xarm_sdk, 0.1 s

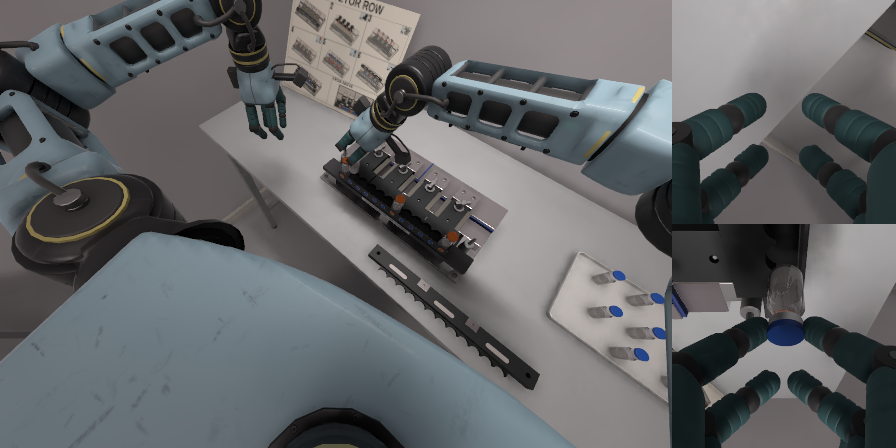R 449 199 164, 9 45 -89, -98 21 0, 17, tips 19 -15 131, 19 18 132, -19 10 129, -19 -10 129. L 387 369 195, 0 0 -100, -89 -46 0, 20, tips 19 18 131, 19 -18 131, -19 -18 131, -19 18 131. Base. Camera 106 35 550, 38 23 -90, 52 -86 0
right.set_servo_cartesian([449.1, 199.3, 163.6, 179.8, 27.5, -102.1])
right.set_gripper_position(127)
right.move_thumb(18.6, -15.1, 131.5)
right.move_index(18.6, 17.7, 131.5)
right.move_middle(-18.6, 9.9, 129.2)
right.move_ring(-18.6, -10.3, 128.9)
left.set_servo_cartesian([386.5, 369.1, 194.6, -179.9, -0.1, -62.7])
left.set_gripper_position(151)
left.move_thumb(18.5, 18.0, 131.3)
left.move_index(18.6, -18.1, 130.8)
left.move_middle(-18.6, -17.8, 131.0)
left.move_ring(-18.6, 17.9, 130.9)
base.move(0.0, 0.0, 0.0)

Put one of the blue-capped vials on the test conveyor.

right.set_servo_cartesian([449.5, 199.7, 147.9, 180.1, 28.0, -102.1])
right.set_gripper_position(13)
right.move_thumb(18.6, -9.1, 129.5)
right.move_index(20.6, 7.7, 128.5)
right.move_middle(-18.6, 10.3, 129.4)
right.move_ring(-18.6, -11.0, 129.4)
left.set_servo_cartesian([386.7, 368.8, 194.7, -179.9, -0.1, -62.7])
left.set_gripper_position(150)
left.move_index(18.6, -17.6, 131.6)
left.move_middle(-18.6, -17.6, 131.1)
left.move_ring(-18.6, 17.6, 131.1)
